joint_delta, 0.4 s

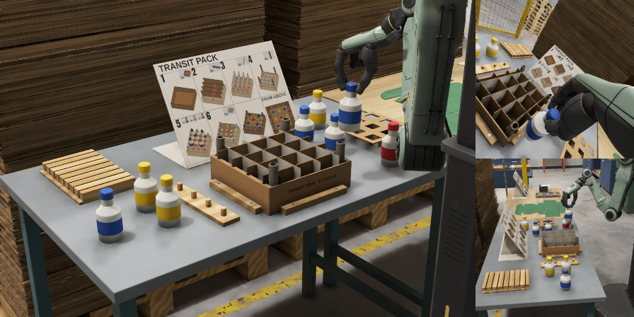R joints 40 5 140 42 -112 -34, 447 -122 260, 13 5 -99, 92 36 14, 20, tips 20 35 148, 31 74 150, 8 74 149, -13 52 67. Torso joints 702. Base. Camera -815 994 780, 78 -48 -39, -53 -85 -2

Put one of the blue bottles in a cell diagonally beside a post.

R367467521424548552485t502517495i499491497m499493497r500499500 B500500500
